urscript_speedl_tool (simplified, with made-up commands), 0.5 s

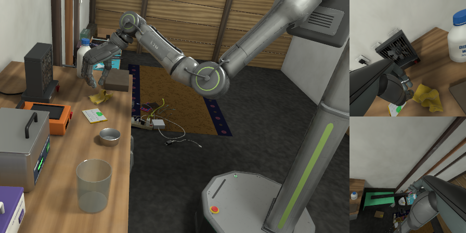R 52 -360 1466, 0 100 0, -87 0 50, 114, tips 18 -13 147, 25 124 148, 5 125 149, -15 125 145, -33 123 122. L -204 482 1011, 2 100 1, 97 -2 25, 6, tips 18 -43 148, 25 -67 149, 5 -67 149, -15 -67 145, -33 -69 130. Camera 1365, 8 50 86, 99 -17 0

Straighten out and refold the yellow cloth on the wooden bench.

right: speedl(in_tool([0.000, 0.000, 0.000, 0.00, 0.00, 0.00]), a=5)
right: rq_move(0)
right: set_thumb([0.000, 0.000, 0.000])
right: set_index([0.000, 0.000, 0.000])
right: set_middle([0.000, 0.000, 0.000])
right: set_ring([0.000, 0.000, 0.000])
right: set_little([0.000, 0.000, 0.000])
left: speedl(in_tool([0.040, -0.010, 0.083, -0.05, 0.02, -0.55]), a=5)
left: rq_move(252)
left: set_thumb([0.000, -0.004, 0.001])
left: set_index([0.000, 0.004, 0.001])
left: set_middle([0.000, 0.000, 0.001])
left: set_ring([0.000, 0.000, 0.000])
left: set_little([0.000, 0.000, 0.000])
